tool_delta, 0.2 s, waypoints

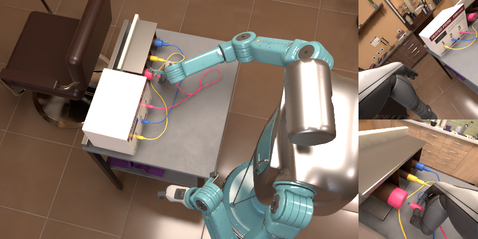R -140 1607 824, -43 89 -13, 26 26 93, 2, tips 18 34 106, 18 57 108, 7 46 62. L -56 1426 276, 2 100 -1, 97 -2 -24, 96, tips 15 12 123, 21 -106 124, 4 -106 125. Base. Camera 1655, -4 93 37, 100 4 0

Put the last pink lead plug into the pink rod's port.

R507500503500500500498t501512494i503488493m500500500 B500500500
